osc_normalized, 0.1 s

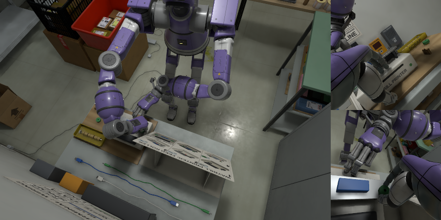R 548 -111 115, 0 0 -100, -78 62 0, 11, tips 15 28 124, 16 65 125, 7 45 63, -10 43 56. L 447 -153 54, 46 -27 -85, -73 43 -53, 58, tips 15 -10 124, 24 -84 125, 6 -80 125, -10 -40 66. Base. Camera 887 151 1086, -43 -15 -89, -22 97 -6

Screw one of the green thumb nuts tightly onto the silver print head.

[0.000, -0.001, -0.008, -0.007, 0.004, 0.000, 1.00, 0.000, 0.000, 0.000, 0.000, 0.000, 0.000, 0.000, 0.000, 0.000, 0.000, 0.000, 0.000, 0.000, 0.000, 0.000, 0.000, 0.000, 0.000, -0.18, 0.000, 0.000, 0.000, 0.000, 0.000, 0.000, 0.001, -0.010, 0.001, 0.000, 0.000, 0.000, 0.000, 0.000, 0.000]
